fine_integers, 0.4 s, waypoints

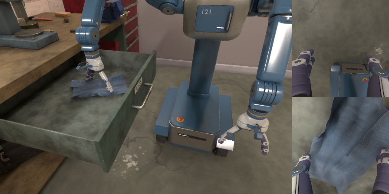R 505 -460 643, 2 5 -100, -41 -91 -6, 126, tips 0 -84 141, 12 95 135, -12 94 136. L 589 176 539, 5 -1 -100, 1 -100 1, 126, tips 0 75 145, 12 -74 147, -12 -74 147. Camera 1103 -30 1085, -76 -26 -59, -30 95 -3
50503,-45959,64308,-30171,6470,-133,12610,0,-8408,14108,1151,9505,13467,-1152,9401,13565,58942,17556,53909,31351,128,773,12610,0,7514,14545,1151,-7400,14657,-1152,-7402,14656

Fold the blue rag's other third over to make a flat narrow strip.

50332,-45105,64600,-29871,6323,-214,12246,0,-7608,14508,1151,7482,14623,-1152,7375,14658,58975,17626,53880,31387,182,539,12610,0,7514,14544,1151,-7402,14656,-1152,-7403,14656
